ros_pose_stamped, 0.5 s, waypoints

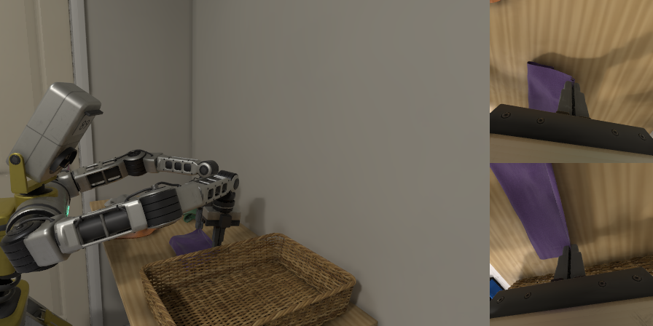R 522 -142 63, -14 0 -99, 99 -1 -14, 2. L 521 32 62, -14 0 -99, 99 0 -14, 2. Base. Camera 181 -1028 532, 43 88 -21, 90 -43 4
right_pose: {position: {x: 0.5218, y: -0.1422, z: 0.0630}, orientation: {x: -0.708, y: -0.703, z: 0.051, w: 0.050}}
right_gripper: {position: 0.0019}
left_pose: {position: {x: 0.5207, y: 0.0320, z: 0.0622}, orientation: {x: -0.707, y: -0.703, z: 0.050, w: 0.052}}
left_gripper: {position: 0.0020}
base: {forward: 0.0000, left: 0.0000, turn_left: 0.000}

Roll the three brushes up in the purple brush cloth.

right_pose: {position: {x: 0.5392, y: -0.1418, z: 0.0317}, orientation: {x: -0.709, y: -0.703, z: 0.032, w: 0.031}}
right_gripper: {position: 0.0000}
left_pose: {position: {x: 0.5390, y: 0.0326, z: 0.0313}, orientation: {x: -0.708, y: -0.705, z: 0.029, w: 0.033}}
left_gripper: {position: 0.0000}
